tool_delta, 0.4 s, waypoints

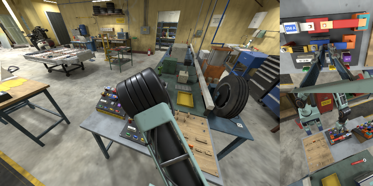R 48 607 453, 0 100 0, 98 0 -17, 12. Base. Camera 692, 0 59 81, 100 0 0

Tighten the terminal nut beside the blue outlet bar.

R501500500500500608488 B500500500
